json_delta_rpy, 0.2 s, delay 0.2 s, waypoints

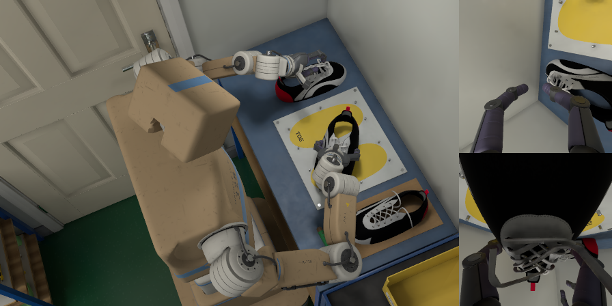R 447 42 76, 43 51 -74, -76 64 0, 94, tips 0 -57 146, 0 54 147. L 492 281 176, 74 14 -65, -65 -8 -76, 24, tips 0 20 146, 0 -20 146. Base. Camera 51 -580 1660, 5 43 -90, 92 -37 -12

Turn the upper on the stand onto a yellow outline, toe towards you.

{"right": {"position": {"x": 22.7, "y": -29.8, "z": -2.2}, "rotation": {"roll": -0.1, "pitch": -0.4, "yaw": -35.8}, "grip": 0.63, "thumb": {"thumb_x": 0.0, "thumb_y": 16.0, "thumb_z": 0.2}, "index": {"index_x": 0.0, "index_y": -24.8, "index_z": -1.0}}, "left": {"position": {"x": 0.1, "y": 0.5, "z": 0.2}, "rotation": {"roll": 0.0, "pitch": -0.1, "yaw": 0.0}, "thumb": {"thumb_x": 0.0, "thumb_y": 0.9, "thumb_z": 0.4}, "index": {"index_x": 0.0, "index_y": 0.1, "index_z": 0.1}}, "base": {"forward": 0.8, "left": -0.1, "turn_left": 0.0}}
